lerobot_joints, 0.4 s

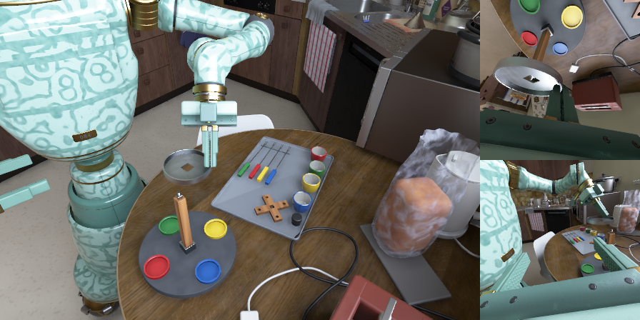R joints 30 48 -35 108 -68 79 -110, 376 -107 262, -22 97 -7, 97 22 11, 110. L joints 70 62 -67 125 79 -74 54, 503 206 249, 54 -31 -78, 51 86 0, 2. Torso joints 327. Base. Camera 938 8 648, -65 41 -64, 52 85 1
{"right_j1.pos": 30.1, "right_j2.pos": 47.6, "right_j3.pos": -34.6, "right_j4.pos": 107.5, "right_j5.pos": -68.1, "right_j6.pos": 79.3, "right_j7.pos": -109.7, "right_grip.pos": 100, "left_j1.pos": 70.0, "left_j2.pos": 62.2, "left_j3.pos": -66.9, "left_j4.pos": 125.3, "left_j5.pos": 79.3, "left_j6.pos": -73.8, "left_j7.pos": 53.9, "left_grip.pos": 2, "t1.pos": 326.6, "forward.pos": 0.0, "left.pos": 0.0, "turn_left.pos": 0.0}

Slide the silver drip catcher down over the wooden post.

{"right_j1.pos": 30.1, "right_j2.pos": 47.7, "right_j3.pos": -34.5, "right_j4.pos": 107.6, "right_j5.pos": -68.0, "right_j6.pos": 79.2, "right_j7.pos": -109.6, "right_grip.pos": 100, "left_j1.pos": 70.7, "left_j2.pos": 52.5, "left_j3.pos": -67.4, "left_j4.pos": 114.1, "left_j5.pos": 81.0, "left_j6.pos": -71.1, "left_j7.pos": 42.4, "left_grip.pos": 0, "t1.pos": 326.6, "forward.pos": 0.0, "left.pos": 0.0, "turn_left.pos": 0.0}
